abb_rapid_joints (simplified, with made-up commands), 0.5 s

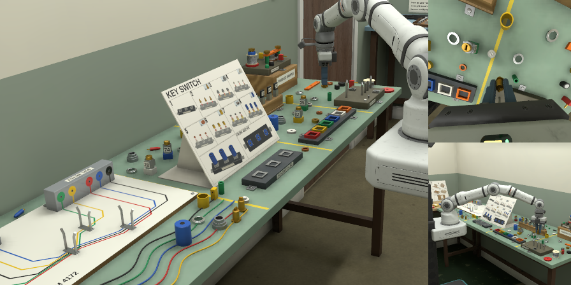R joints 42 65 48 0 68 -71, 602 -494 94, 0 0 -100, 48 -88 0, 16. Torso joints 519. Base. Camera -341 1507 683, 56 -75 -35, -81 -58 -6
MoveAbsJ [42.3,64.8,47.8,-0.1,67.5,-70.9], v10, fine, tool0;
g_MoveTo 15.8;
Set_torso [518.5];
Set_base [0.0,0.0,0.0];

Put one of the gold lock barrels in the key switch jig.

MoveAbsJ [36.0,47.6,81.5,-0.1,51.3,-46.7], v300, fine, tool0;
g_MoveTo 9.3;
